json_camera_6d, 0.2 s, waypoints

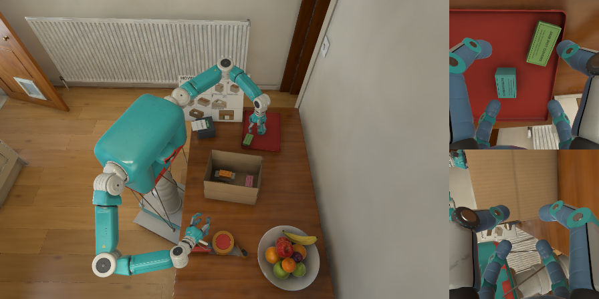R -99 336 1241, 41 -51 75, -74 29 60, 44, tips 0 -29 124, 29 0 123, 0 28 123, -29 0 124. L 191 -132 1555, -3 57 82, -78 50 -37, 86, tips 0 50 123, 49 0 123, 0 -50 123, -50 0 123. Base. Camera 2129, 1 -56 -83
{"right": {"position": [-0.099, 0.336, 1.241], "rotation": [0.526, 0.810, 0.259, -0.743, 0.290, 0.603], "gripper": 0.044, "thumb": [0.000, -0.029, 0.124], "index": [0.029, 0.000, 0.123], "middle": [0.000, 0.028, 0.123], "ring": [-0.029, 0.000, 0.124]}, "left": {"position": [0.191, -0.132, 1.555], "rotation": [0.622, 0.656, -0.429, -0.783, 0.501, -0.369], "gripper": 0.086, "thumb": [0.000, 0.050, 0.123], "index": [0.049, 0.000, 0.123], "middle": [0.000, -0.050, 0.123], "ring": [-0.050, 0.000, 0.123]}, "base": [0.000, 0.000, 0.000]}

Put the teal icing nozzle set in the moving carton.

{"right": {"position": [-0.099, 0.336, 1.241], "rotation": [0.526, 0.810, 0.259, -0.743, 0.290, 0.603], "gripper": 0.044, "thumb": [0.000, -0.029, 0.123], "index": [0.029, 0.000, 0.123], "middle": [0.000, 0.029, 0.124], "ring": [-0.029, 0.000, 0.123]}, "left": {"position": [0.218, -0.158, 1.608], "rotation": [0.628, 0.650, -0.428, -0.778, 0.510, -0.366], "gripper": 0.086, "thumb": [0.000, 0.050, 0.123], "index": [0.050, 0.000, 0.123], "middle": [0.000, -0.050, 0.123], "ring": [-0.050, 0.000, 0.123]}, "base": [0.000, 0.000, 0.000]}
